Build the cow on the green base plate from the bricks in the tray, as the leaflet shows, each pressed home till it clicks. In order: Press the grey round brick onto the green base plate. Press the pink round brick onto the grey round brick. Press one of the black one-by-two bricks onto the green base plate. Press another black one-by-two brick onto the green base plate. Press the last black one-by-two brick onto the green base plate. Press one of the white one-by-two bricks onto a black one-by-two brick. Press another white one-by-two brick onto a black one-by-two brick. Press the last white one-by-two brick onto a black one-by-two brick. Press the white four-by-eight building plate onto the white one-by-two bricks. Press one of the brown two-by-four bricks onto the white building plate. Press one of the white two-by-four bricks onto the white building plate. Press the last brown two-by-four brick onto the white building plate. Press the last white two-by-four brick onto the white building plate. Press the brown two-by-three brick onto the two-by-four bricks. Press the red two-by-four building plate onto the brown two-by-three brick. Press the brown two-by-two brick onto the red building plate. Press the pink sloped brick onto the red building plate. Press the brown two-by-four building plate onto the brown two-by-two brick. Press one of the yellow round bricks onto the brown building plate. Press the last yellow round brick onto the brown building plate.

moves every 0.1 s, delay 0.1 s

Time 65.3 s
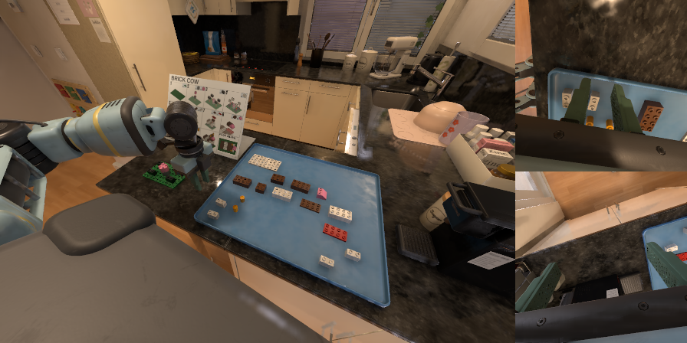C543 R589558240501600500413501549110e621507170 L460603338500600500545500590027e387550316 E530543

L528514484
L514514492500501499500
L505510497
L501505499
hold
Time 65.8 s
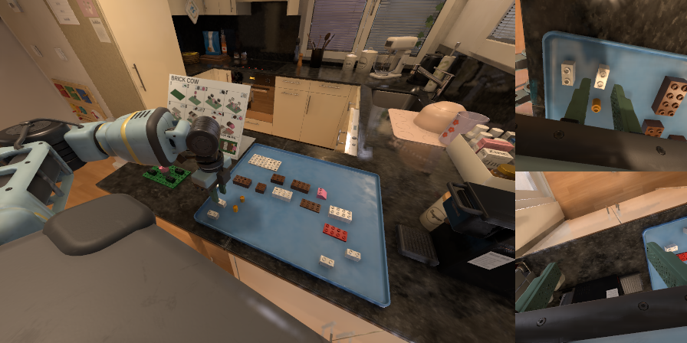C543 R589558240501600500413501549110e621507170 L468609334500600500546500589027e393553320 E530543

hold
hold
hold
L499505501500500501500
L500510501
L500514500500500501500
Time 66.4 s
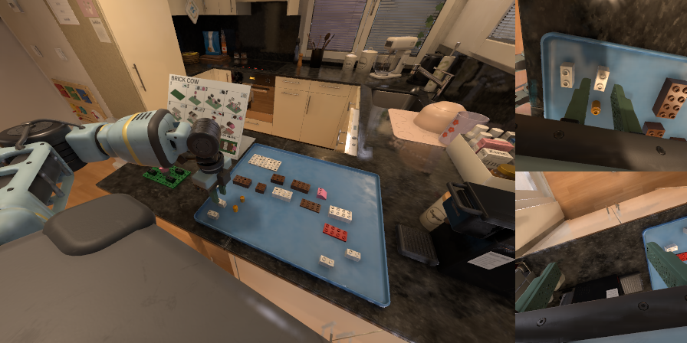C543 R589558240501600500413501549110e621507170 L468611334499600500546500589027e393553320 E530543

L500516500
L500515500
L500511500
L500506500
L500503500500500500480
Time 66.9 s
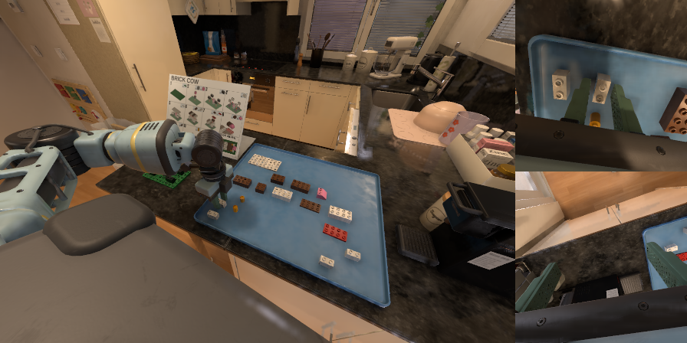C543 R589558240501600500413501549110e621507170 L468618334499600500546500589027e394556320 E530543

hold
hold
hold
L500498500
L500491500
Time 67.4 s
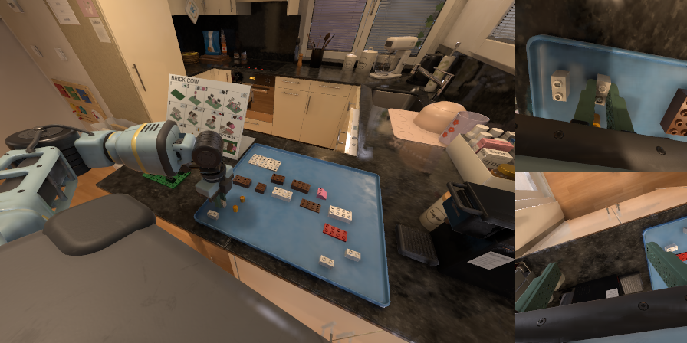C543 R589558240501600500413501549110e621507170 L468618334499600500546500589014e394556320 E530543

L499482501
L493472505
L483467511
L469475522500499500500
L457486530
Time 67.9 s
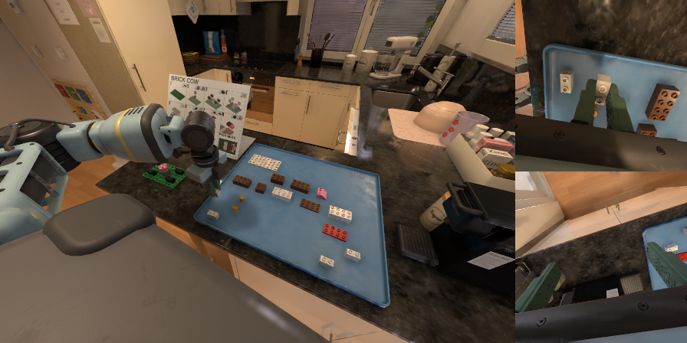C543 R589558240501600500413501549110e621507170 L460604339499600500545500589014e388551317 E530543

L452494533500499500500
L451497534500499500500
L452498535500499500500
L452498534500499500500
L452499534
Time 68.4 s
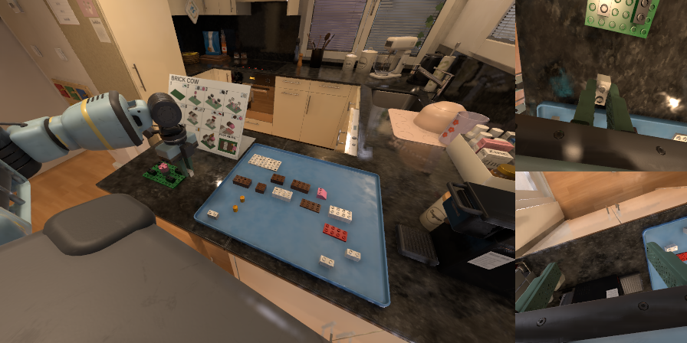C543 R589558240501600500413501549110e621507170 L434602357499600499544501590014e378549306 E530543

L452500534501499501500
L452500534501498501500
L452500533
L454503532500499500500
L460506529e506499507
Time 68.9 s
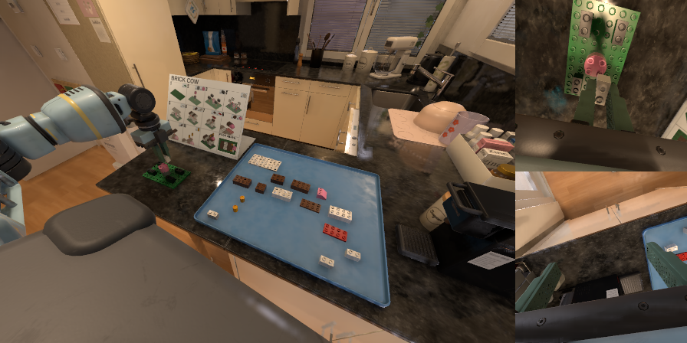C543 R589558240501600500413501549110e621507170 L408602375500600499542501591014e377550306 E530543

L473512520
L486516511501500501500
L495514504
L499507501
L501504500
